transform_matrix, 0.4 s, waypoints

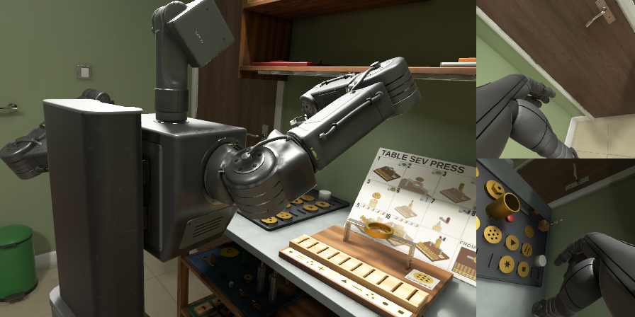R 590 -33 1095, 30 -24 -92, 65 76 1, 37, tips 13 6 105, 13 73 106, 5 37 62, -8 34 55, -18 33 50. L 294 609 1078, 31 14 -94, -85 -40 -34, 81, tips 13 10 103, 18 -89 104, 3 -90 105, -11 -90 102, -24 -88 86. Base. Camera -324 -514 1304, 73 64 -24, 67 -74 6
right matrix: -0.701 0.649 0.296 0.590 0.603 0.761 -0.239 -0.033 -0.380 0.011 -0.925 1.095; gripper: 0.037; thumb: 0.013 0.006 0.105; index: 0.013 0.073 0.106; middle: 0.005 0.037 0.062; ring: -0.008 0.034 0.055; little: -0.018 0.033 0.050
left matrix: 0.422 -0.853 0.308 0.294 -0.907 -0.397 0.142 0.609 0.001 -0.339 -0.941 1.078; gripper: 0.081; thumb: 0.013 0.010 0.103; index: 0.018 -0.089 0.104; middle: 0.003 -0.090 0.105; ring: -0.011 -0.090 0.102; little: -0.024 -0.088 0.086
base: 0.000 0.000 0.000

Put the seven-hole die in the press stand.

right matrix: -0.778 0.074 0.624 0.624 0.069 0.997 -0.032 0.064 -0.624 0.018 -0.781 1.023; gripper: 0.041; thumb: 0.013 0.002 0.105; index: 0.013 0.077 0.106; little: -0.017 0.033 0.050
left matrix: 0.421 -0.853 0.308 0.294 -0.907 -0.397 0.141 0.609 0.002 -0.339 -0.941 1.078
